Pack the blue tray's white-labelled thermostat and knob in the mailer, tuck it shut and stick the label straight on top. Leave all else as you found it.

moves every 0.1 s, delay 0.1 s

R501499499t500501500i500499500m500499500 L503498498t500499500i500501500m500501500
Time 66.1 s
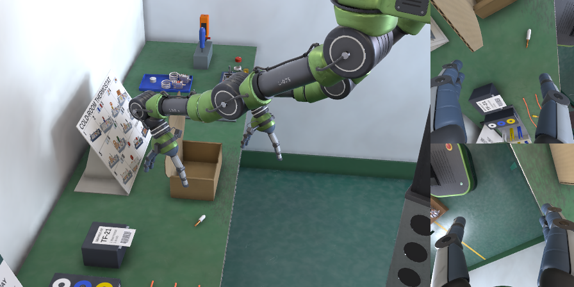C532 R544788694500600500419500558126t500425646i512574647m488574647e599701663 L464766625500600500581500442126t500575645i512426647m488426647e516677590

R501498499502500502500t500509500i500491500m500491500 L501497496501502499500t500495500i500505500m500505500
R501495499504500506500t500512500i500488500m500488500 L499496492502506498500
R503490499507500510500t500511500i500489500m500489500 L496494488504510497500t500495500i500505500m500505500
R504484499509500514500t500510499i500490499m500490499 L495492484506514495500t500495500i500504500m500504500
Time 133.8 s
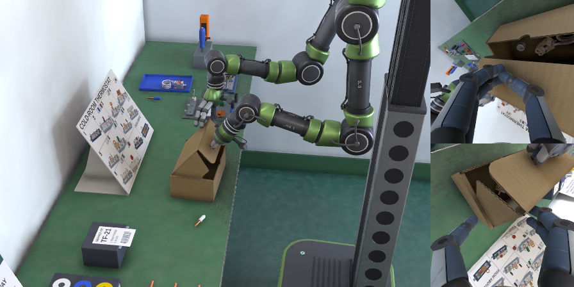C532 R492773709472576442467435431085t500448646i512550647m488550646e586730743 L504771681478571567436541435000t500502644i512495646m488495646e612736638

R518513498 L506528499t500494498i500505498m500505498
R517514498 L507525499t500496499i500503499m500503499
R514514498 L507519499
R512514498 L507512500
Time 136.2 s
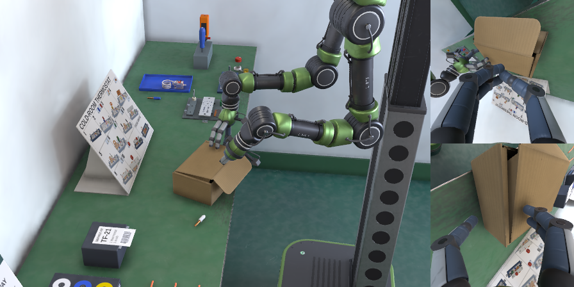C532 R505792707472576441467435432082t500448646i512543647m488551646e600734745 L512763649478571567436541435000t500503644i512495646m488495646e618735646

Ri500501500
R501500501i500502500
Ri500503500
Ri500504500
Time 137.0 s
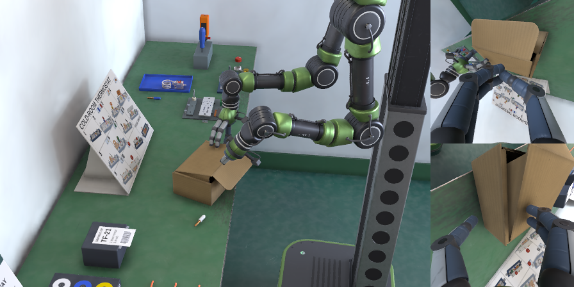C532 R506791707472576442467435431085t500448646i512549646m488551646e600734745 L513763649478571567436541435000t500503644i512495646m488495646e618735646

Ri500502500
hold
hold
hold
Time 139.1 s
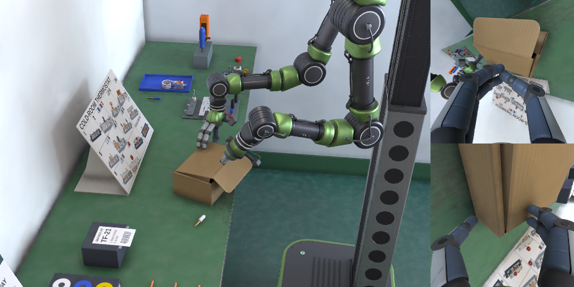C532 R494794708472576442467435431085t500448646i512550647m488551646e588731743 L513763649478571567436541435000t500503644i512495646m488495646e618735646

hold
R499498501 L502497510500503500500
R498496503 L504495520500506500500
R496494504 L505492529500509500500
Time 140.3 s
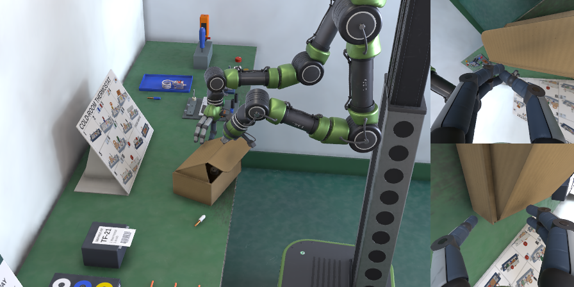C532 R492789709472577442467436431085t500448646i512549647m488551646e587730744 L516757671494571570422541452000t500503644i512495646m488495646e616735641

R516484493 L505493527500508500500
R512490495 L503495517500505500500
hold
hold
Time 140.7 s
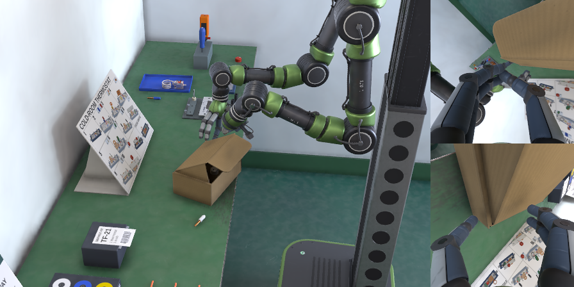C532 R497783707472577442467436431085t500448646i512550647m488551646e591732743 L518755681501571570418541460000t500503644i512495646m488495646e613736639

hold
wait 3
R502498500
hold
hold
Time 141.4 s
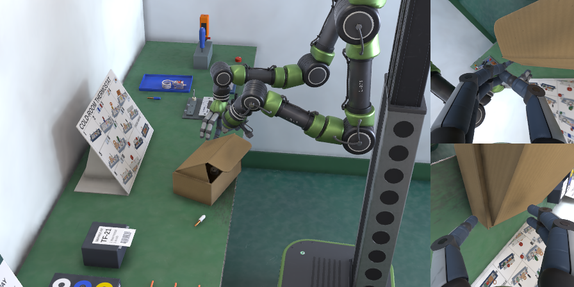C532 R497783707472576442467436431085t500448646i512550647m488551646e592732744 L518755681502571571418541460000t500503644i512495646m488495646e613736639

hold
hold
R493504504 L509505496497498497500
R486509507 L517510491494495493500
R479514510 L525517486491491488500
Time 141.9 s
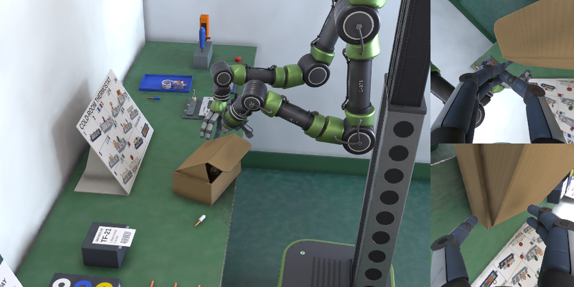C532 R497783707472577442467436431085t500448646i512550647m488551646e592732744 L518755681502571570418541460000t500503644i512495646m488495646e613736639

R477516511 L530521483489489485500
R476517512 L532523482488487484500
R478518512 L533525481487487483500
R484522509 L529530484487487483500
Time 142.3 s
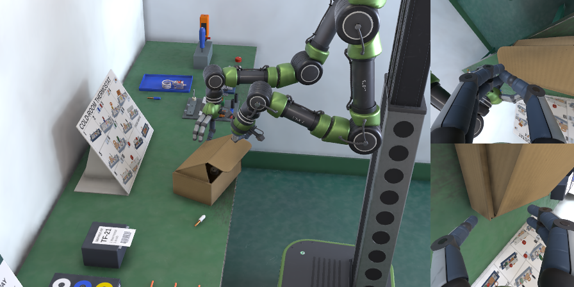C532 R489788710472576442467435431085t500448646i512550647m488551646e585729744 L527762676506578562430548446000t500503644i512495646m488495646e618735638

R491525505 L524534486487488484500
R498524501 L516535491489490486500
R503520499 L509532495491492489500
R504512498 L500523501494495493500
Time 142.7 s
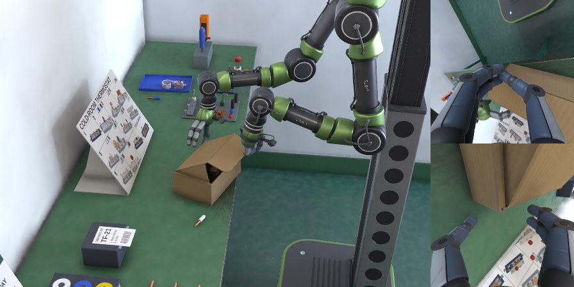C532 R485796713472576442467435431085t500448646i512550647m488551646e579727744 L535773671512584552448550431000t500503644i512495646m488495646e620734636

L493514505
L488509507
L486508508
L485509509
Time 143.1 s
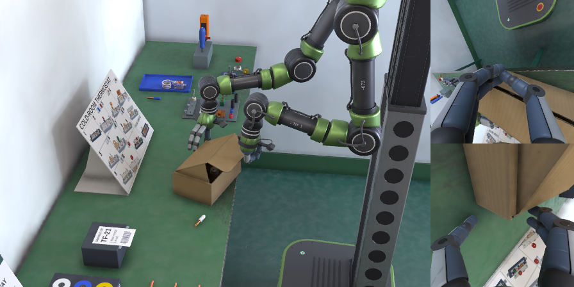C532 R486799712472576442467436431085t500448646i512550647m488551646e579727744 L534779671516586548455550426000t500503644i512495646m488495646e616735636

L486510509
L490507507
L495504504
hold
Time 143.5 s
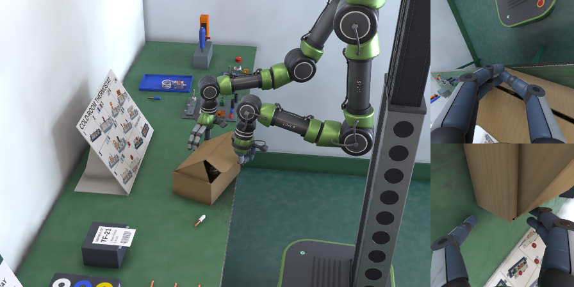C532 R486799712472577442467436431085t500448646i512551647m488551646e580727744 L529783674516586548455550426000t500503644i512495646m488495646e611736637

L500500500
hold
hold
L498501502
L494503504
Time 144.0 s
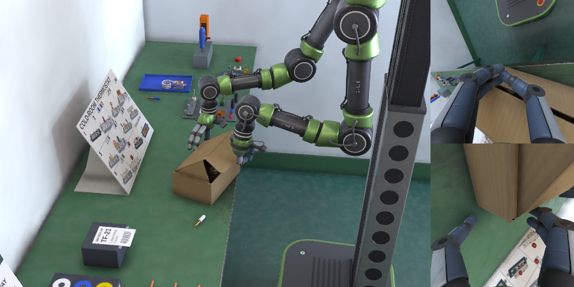C532 R486799712472577442467436431085t500448646i512551647m488551646e580727744 L529783674516586548455550426000t500503644i512495646m488495646e611736637

Ri500500499 L489505507501499501500
L485506509501499502500
L481505512502499503500
L477504513502500505500
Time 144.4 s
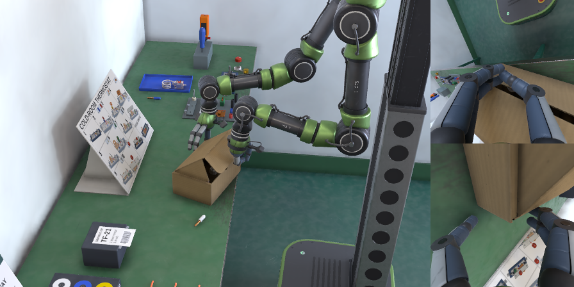C532 R486799712472577442467436431085t500448646i512550646m488551646e579727744 L526785676515586549455550426000t500503644i512495646m488495646e608736638

L476503514503500506500
L475502513504500507500
L477501513504500508500
Ri500500501 L479501512504500508500
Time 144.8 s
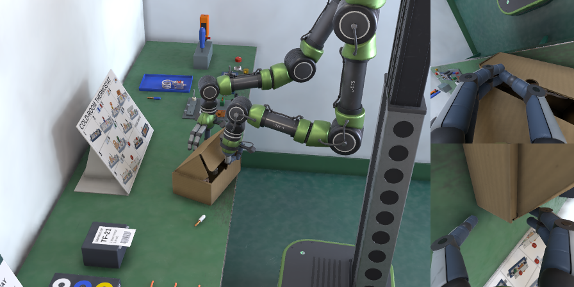C532 R486799712472577442467436431085t500448646i512550646m488551646e579727744 L517786680510585552452549428000t500503644i512495646m488495646e603737639

L482500511504500508500
L485500509503500506500
hold
L498499502500499500500
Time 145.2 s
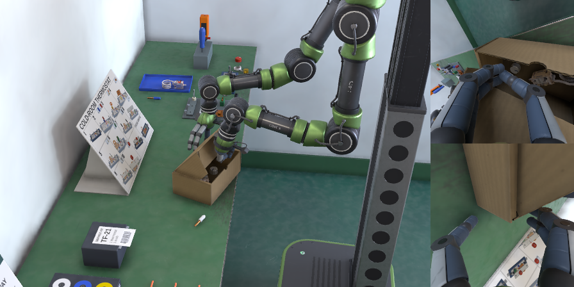C532 R486799712472577442467436431085t500448646i512550647m488551646e580727744 L511786684503583555447548430000t500503644i512495646m488495646e601737640

L507498496498499497500
L515497493497500494500
L519497490496500493500
L520498490496500492500
